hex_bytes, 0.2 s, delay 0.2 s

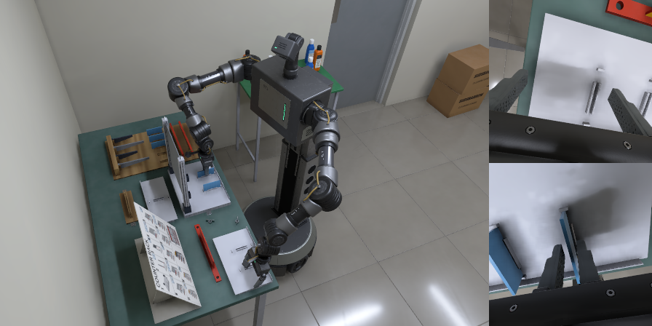R -161 1518 1417, 0 100 0, -37 0 93, 18. L 70 1521 835, -29 96 -3, -37 -8 92, 110. Base. Camera 2428, 2 72 70, 100 -3 0

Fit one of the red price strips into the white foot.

800802777800800800D6480080080080080080000F800800800
